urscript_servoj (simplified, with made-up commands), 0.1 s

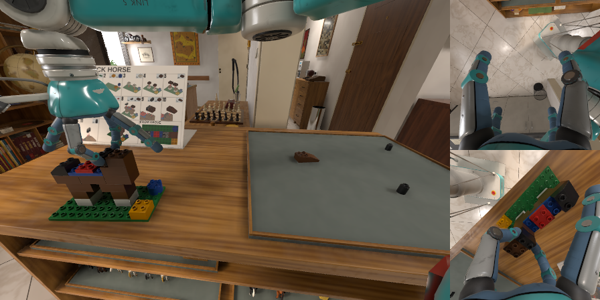R joints 84 22 -74 76 -95 88 -74, 484 -23 951, 0 -1 -100, 80 -59 1, 25, tips 0 -17 122, 98 0 106, 0 21 123, -98 0 106. L joints 128 88 -79 107 -47 115 -35, 306 326 1308, -1 0 -100, 0 -100 0, 126, tips 0 73 123, 73 0 123, 0 -73 123, -73 0 123. Torso joints 472. Base. Head -35 28. Camera 151 -53 1094, 72 -51 -46, -58 -82 0
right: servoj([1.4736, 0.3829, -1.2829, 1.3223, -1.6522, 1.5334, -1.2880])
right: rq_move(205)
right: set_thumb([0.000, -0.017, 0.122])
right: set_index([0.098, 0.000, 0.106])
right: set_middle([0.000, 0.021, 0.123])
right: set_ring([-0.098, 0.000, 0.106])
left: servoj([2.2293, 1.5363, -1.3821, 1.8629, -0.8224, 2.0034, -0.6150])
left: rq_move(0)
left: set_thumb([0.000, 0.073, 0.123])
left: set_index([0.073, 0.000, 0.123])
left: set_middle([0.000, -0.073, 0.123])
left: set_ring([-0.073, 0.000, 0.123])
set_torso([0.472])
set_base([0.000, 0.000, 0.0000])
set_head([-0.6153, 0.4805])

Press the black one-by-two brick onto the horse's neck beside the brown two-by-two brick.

right: servoj([1.4655, 0.3799, -1.2884, 1.3203, -1.6582, 1.5256, -1.2889])
right: rq_move(235)
right: set_thumb([0.000, 0.010, 0.104])
right: set_middle([0.000, -0.020, 0.089])
left: servoj([2.2286, 1.5355, -1.3825, 1.8618, -0.8232, 2.0033, -0.6160])
set_base([0.000, 0.000, -0.0001])
set_head([-0.6139, 0.4808])
